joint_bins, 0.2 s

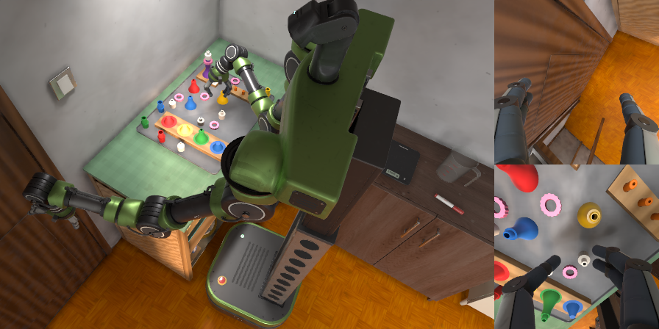R joints 40 9 97 39 -93 113, 478 -458 115, 0 1 -100, -82 -57 -1, 47, tips 0 -33 146, 12 31 147, -12 31 147. L joints 12 35 64 0 -111 0, 707 354 145, 47 10 -88, -86 -18 -48, 126, tips 0 75 145, 12 -74 147, -12 -74 147. Torso joints 718. Base. Camera 4 596 1325, 14 -53 -84, -92 -39 9

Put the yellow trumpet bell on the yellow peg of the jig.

138 140 107 129 128 116 95 128 128 128 128 128 128 128 128 128 128 128 128 128 128 128 255 128 128 128 128 128 128 128 128 128 128 128 128 128
